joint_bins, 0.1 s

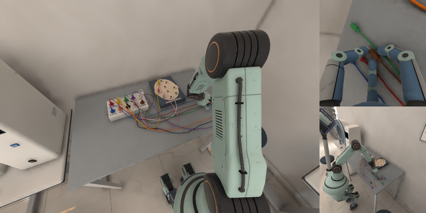R joints 20 30 115 -80 39 -39, 388 -333 19, 0 -70 -71, -1 71 -70, 23, tips 0 -19 147, 17 9 146, -17 9 146. Torso joints 208. Base. Head -22 52. Camera 46 182 629, 57 -23 -79, -37 -93 0

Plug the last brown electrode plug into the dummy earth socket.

128 128 128 128 128 128 43 128 128 128 128 128 128 128 128 128 128 128 128 128 128 128
